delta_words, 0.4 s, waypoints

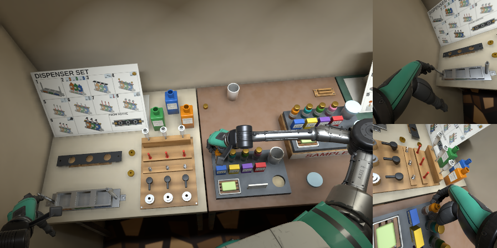R 66 968 425, 10 99 -10, -74 14 65, 21, tips 15 29 124, 24 64 125, 6 67 125, -10 43 56, -22 42 51. L -465 816 171, 0 100 1, 55 1 -83, 96, tips 15 12 123, 21 -106 124, 4 -106 125, -13 -107 122, -28 -104 102. Base. Camera 1056, -5 87 50, 100 6 0

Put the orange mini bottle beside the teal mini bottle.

R left 3 down 3 away 3 close 15t500508498i500497499m500494498r500500500l500500500 L right 0
